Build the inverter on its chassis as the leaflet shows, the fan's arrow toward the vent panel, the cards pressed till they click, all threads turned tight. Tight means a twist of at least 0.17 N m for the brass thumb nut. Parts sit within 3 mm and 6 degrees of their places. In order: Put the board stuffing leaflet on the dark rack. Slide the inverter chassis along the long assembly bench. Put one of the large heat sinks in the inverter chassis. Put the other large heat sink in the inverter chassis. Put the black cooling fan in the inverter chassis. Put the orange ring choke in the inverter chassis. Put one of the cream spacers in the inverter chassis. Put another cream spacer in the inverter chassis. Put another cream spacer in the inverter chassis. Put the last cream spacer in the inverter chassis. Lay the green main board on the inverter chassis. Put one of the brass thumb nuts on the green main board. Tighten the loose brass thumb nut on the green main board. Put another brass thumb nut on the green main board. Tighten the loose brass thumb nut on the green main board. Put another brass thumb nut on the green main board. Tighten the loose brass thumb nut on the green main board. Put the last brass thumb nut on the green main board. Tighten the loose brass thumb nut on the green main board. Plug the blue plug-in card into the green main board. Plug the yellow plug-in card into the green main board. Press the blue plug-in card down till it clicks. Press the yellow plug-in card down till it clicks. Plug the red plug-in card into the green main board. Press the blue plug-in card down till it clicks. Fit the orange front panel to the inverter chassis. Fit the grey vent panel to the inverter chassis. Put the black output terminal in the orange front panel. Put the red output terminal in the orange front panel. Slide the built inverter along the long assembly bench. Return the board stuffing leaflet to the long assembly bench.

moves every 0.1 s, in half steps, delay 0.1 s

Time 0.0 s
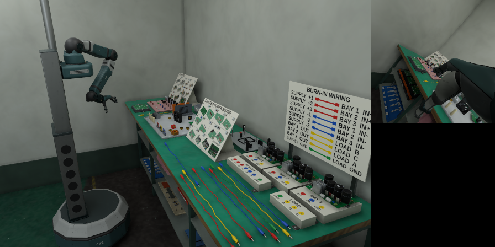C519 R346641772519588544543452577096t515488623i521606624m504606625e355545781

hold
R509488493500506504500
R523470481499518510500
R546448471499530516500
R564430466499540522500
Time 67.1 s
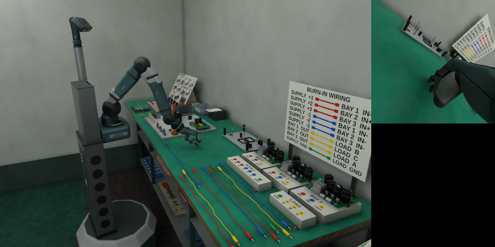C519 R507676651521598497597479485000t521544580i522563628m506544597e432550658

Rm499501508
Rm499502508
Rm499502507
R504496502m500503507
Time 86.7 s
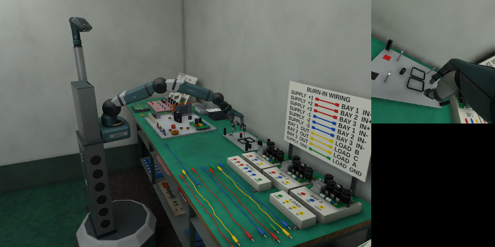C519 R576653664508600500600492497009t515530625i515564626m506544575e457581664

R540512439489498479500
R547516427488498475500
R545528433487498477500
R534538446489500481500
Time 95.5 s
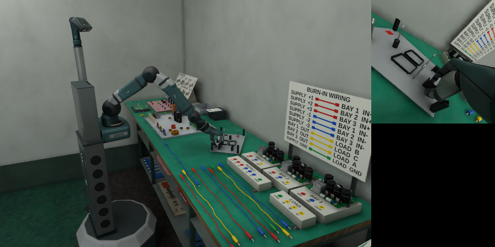C519 R543673642517599503596485476007t515531624i515564626m507544570e445563655

R498482500t500494500i500505500m500500502
R498458500m500500502
R507436513502498500500i500503500m500500502
R520424529
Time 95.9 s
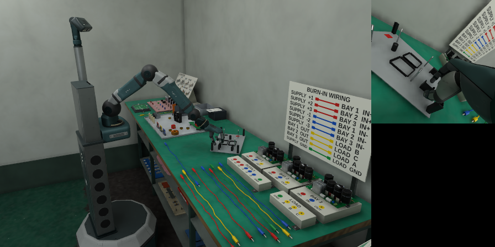C519 R543667642517599503596485476015t515526624i515568626m507544573e443561655

R537440551506496502500
R548468569510498505500
R555490580514500507500
R557496584514500507500
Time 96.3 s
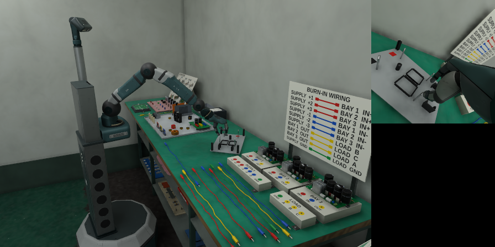C519 R551657654514599509597488477016t515525624i515568626m507544574e442558659

R557502584514502507500
R555508582514502507500
R546522567510502505500
R533536550508500503500
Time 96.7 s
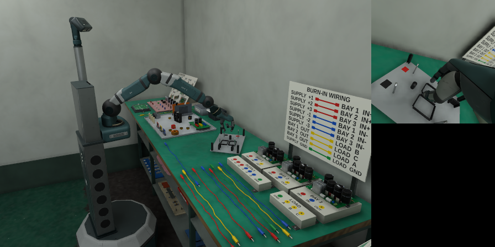C519 R563659673508598519597497475016t515525624i515568626m507544574e451570666

R520538531
R511530517502500500500
R503516508502500500500
hold
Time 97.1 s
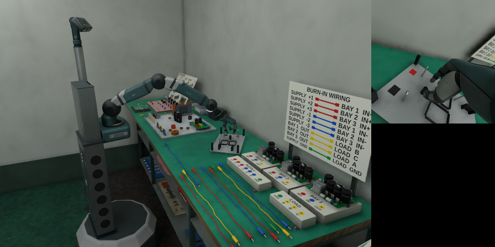C519 R566665677507598521597498475016t515525624i515568626m507544574e454576668

hold
R500500500500500500500
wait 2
R500512500
R500524500
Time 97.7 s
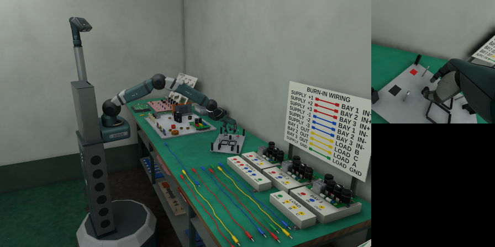C519 R566666677507598521597498475016t515525624i515568626m507544574e455577668

R502530502
R502526502
R500522502
R500518500
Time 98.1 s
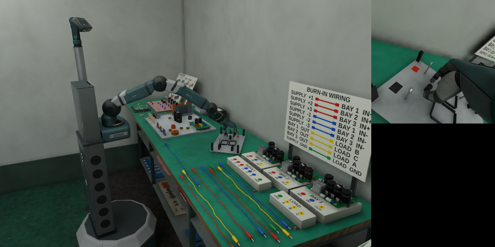C519 R566671678507598521597498475016t515525624i515568626m507544574e456579668

R500510500
R500504500
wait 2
Rt500506500i500494500
hold
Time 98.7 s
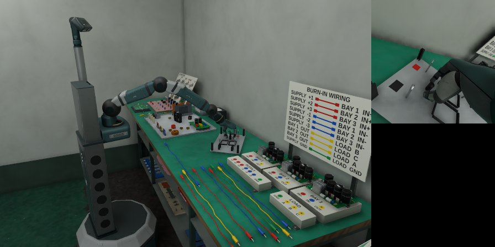C519 R567673678507598521597498475016t515525624i515568626m507544574e457581668

Ri500494500
Rt500504500i500494500
Rt500504500i501494500
Rt500504500i501494500
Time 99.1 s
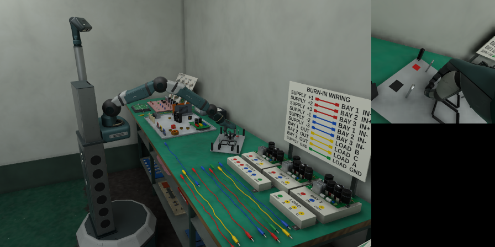C519 R567673678507598521597498475006t515531624i515562626m507544574e457581668

Rt500501500i501497499
Rt501509497i502488496m500500499
Rt502519493i504480491m500500497
Rt503525490i505474488
Rm500500497
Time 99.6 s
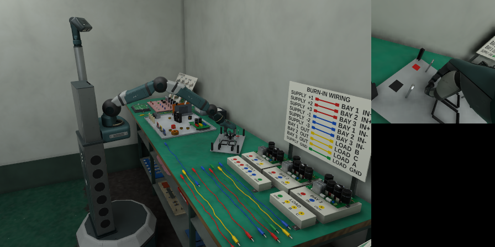C519 R567673678507598521597498475002t516534624i518558626m507544572e457581668

Rt502524490m500500497
Rt503525490i505475489m500500497
Rm500500497
hold
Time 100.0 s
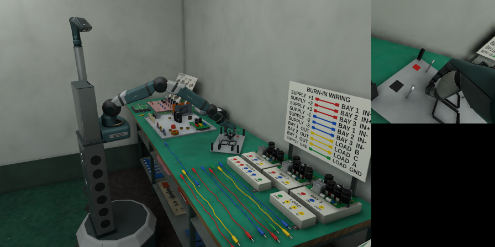C519 R567673678507597521597498475001t515534624i516558625m507544568e457581668

Rt504524490m500500497
R492498497498498500500
R484498497496496500500
R472498494494494502500m500500497
R460498491494492504500
